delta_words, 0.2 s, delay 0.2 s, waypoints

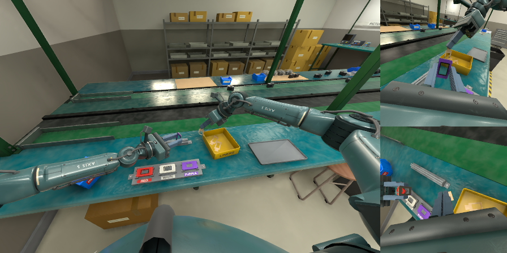R 63 399 478, -59 79 18, 58 25 77, 1. L -59 406 398, 74 21 64, 64 8 -77, 29. Base. Head -10 40. Camera 533, 0 64 77, 100 0 0

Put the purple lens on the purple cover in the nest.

R right 74 down 25 away 10 tipaway 9 ccw 9 tipright 8 open 1 L right 14 down 11 near 13 tipnear 7 cw 5 tipleft 15 close 4 B500500500 E503500
